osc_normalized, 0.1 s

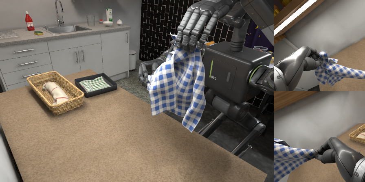R 597 30 293, 51 78 -37, 86 -48 17, 0, tips 14 39 125, 21 50 125, 4 47 125, -13 47 122, -28 49 110. L 601 210 483, 29 -3 -96, -93 -26 -27, 0, tips 17 -52 122, 21 -69 125, 4 -62 125, -12 -62 121, -28 -64 110. Base. Camera 937 552 603, -42 -76 -50, -88 47 4

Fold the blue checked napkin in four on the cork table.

[-0.005, -0.004, 0.043, -0.072, 0.024, -0.014, 1.00, 0.000, 0.000, 0.000, 0.000, 0.000, 0.000, 0.000, 0.000, 0.000, 0.000, 0.000, 0.000, 0.000, 0.000, 0.000, -0.006, 0.041, -0.014, -0.001, 0.000, -0.015, 1.00, 0.000, 0.000, 0.000, 0.000, 0.000, 0.000, 0.000, 0.000, 0.000, 0.000, 0.000, 0.000, 0.000, 0.000, 0.000, 0.000, 0.000, 0.000]
